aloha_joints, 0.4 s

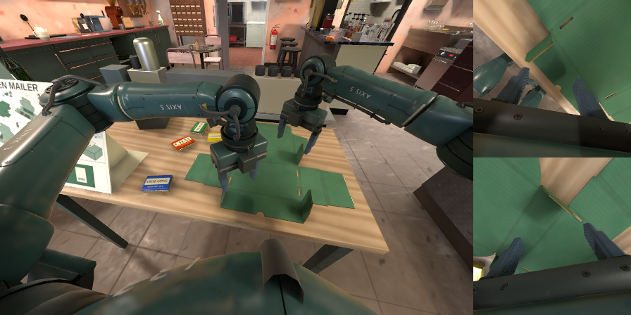R joints 92 19 -83 70 -89 97 -89, 547 -82 98, -1 2 -100, -63 -78 -1, 94. L joints 94 28 -84 117 -84 96 -52, 358 61 96, 2 0 -100, 63 -78 1, 70. Torso joints 255. Base. Head 11 43. Camera 111 16 408, 72 15 -68, 20 -98 0
[1.642, 0.495, -1.460, 2.049, -1.472, 1.671, -0.902, 0.63, 1.611, 0.324, -1.449, 1.230, -1.558, 1.698, -1.553, 0.85, 0.255, 0.000, 0.000, 0.000, 0.200, 0.750]

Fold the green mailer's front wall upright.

[1.630, 0.451, -1.487, 2.059, -1.513, 1.644, -0.539, 0.63, 1.598, 0.182, -1.469, 1.044, -1.588, 1.665, -1.278, 1.00, 0.255, 0.000, 0.000, 0.000, 0.199, 0.750]
